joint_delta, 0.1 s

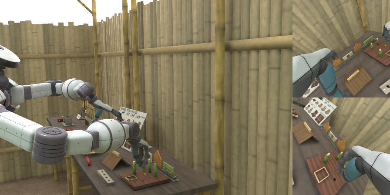R joints 98 47 -81 93 78 -47 1, 813 -140 114, 3 4 -100, 71 71 5, 0, tips 23 59 149, 35 69 154, 6 62 152. L joints 117 61 -89 126 56 -80 75, 666 215 258, -1 -1 -100, -99 -11 1, 119, tips 21 37 138, 30 -152 138, 6 -153 140. Torso joints 448. Base. Camera 535 -1655 672, 20 97 -13, 98 -21 -3

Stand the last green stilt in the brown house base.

R494497499482506508481500t503520490i496485494m501489495 L473557489514475530484500t500501499i500500500m500500500 T501 B500500500
